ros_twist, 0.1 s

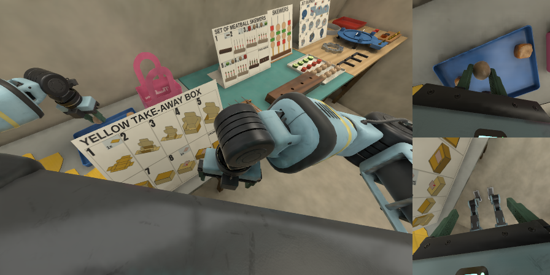R 291 -21 160, 0 0 -100, 0 -100 0, 110. L 490 548 78, 17 4 -99, 23 -97 0, 36. Base. Camera 169 12 532, 55 9 -83, 16 -99 0

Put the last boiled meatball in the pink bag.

right_twist: {linear: {x: 0.000, y: 0.000, z: 0.000}, angular: {x: 0.00, y: 0.00, z: 0.00}}
right_gripper: {position: 0.110}
left_twist: {linear: {x: -0.005, y: 0.001, z: 0.011}, angular: {x: 0.00, y: 0.00, z: 0.00}}
left_gripper: {position: 0.034}
cmd_vel: {linear: {x: 0.000, y: 0.000}, angular: {z: 0.00}}
